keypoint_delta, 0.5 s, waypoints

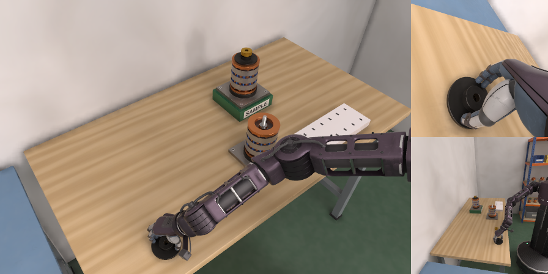R -112 871 439, -3 100 1, -93 -3 37, 55, tips 12 5 104, 20 73 105, 5 73 105, -8 34 55, -18 33 50. Base. Camera 891, 0 72 69, 100 0 0

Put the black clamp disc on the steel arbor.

R501501500488500505509500497t500505500i500494500m500494500l500500500 B500500500
